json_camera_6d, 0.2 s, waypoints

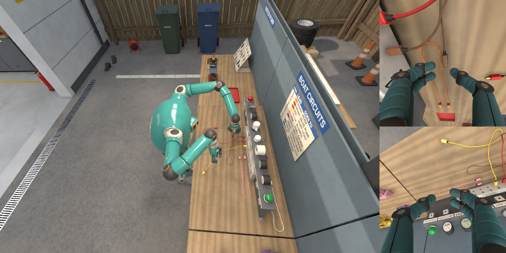R 180 208 1153, 27 67 69, 41 -73 55, 27, tips 0 -22 145, 12 21 146, -12 21 146. L 404 44 1617, 16 46 88, -97 -11 24, 28, tips 0 23 145, 12 -22 146, -12 -22 146. Base. Camera 2197, -7 -62 -78
{"right": {"position": [0.180, 0.208, 1.153], "rotation": [-0.874, -0.130, 0.469, 0.406, -0.726, 0.555], "gripper": 0.027, "thumb": [0.000, -0.022, 0.145], "index": [0.012, 0.021, 0.146], "middle": [-0.012, 0.021, 0.146]}, "left": {"position": [0.404, 0.044, 1.617], "rotation": [-0.207, 0.883, -0.422, -0.965, -0.114, 0.236], "gripper": 0.028, "thumb": [0.000, 0.023, 0.145], "index": [0.012, -0.022, 0.146], "middle": [-0.012, -0.022, 0.146]}, "base": [0.000, 0.000, 0.000]}

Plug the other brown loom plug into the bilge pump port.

{"right": {"position": [0.180, 0.208, 1.153], "rotation": [-0.874, -0.131, 0.469, 0.406, -0.726, 0.555], "gripper": 0.027, "thumb": [0.000, -0.023, 0.144], "index": [0.012, 0.022, 0.146], "middle": [-0.012, 0.022, 0.146]}, "left": {"position": [0.402, 0.054, 1.633], "rotation": [-0.075, 0.895, -0.440, -0.990, -0.013, 0.142], "gripper": 0.027, "thumb": [0.000, 0.022, 0.145], "index": [0.012, -0.022, 0.146], "middle": [-0.012, -0.022, 0.146]}, "base": [0.000, 0.000, 0.000]}
